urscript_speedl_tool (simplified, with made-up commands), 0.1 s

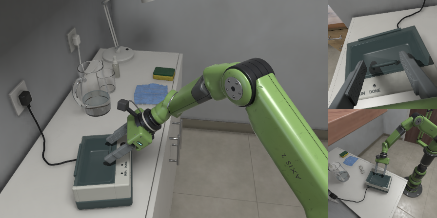R -155 591 574, -77 63 -7, -9 0 100, 65. Camera 725, 0 61 79, 100 0 0

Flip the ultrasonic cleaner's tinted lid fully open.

speedl(in_tool([0.001, -0.004, 0.035, 0.00, 0.00, 0.00]), a=5)
rq_move(96)
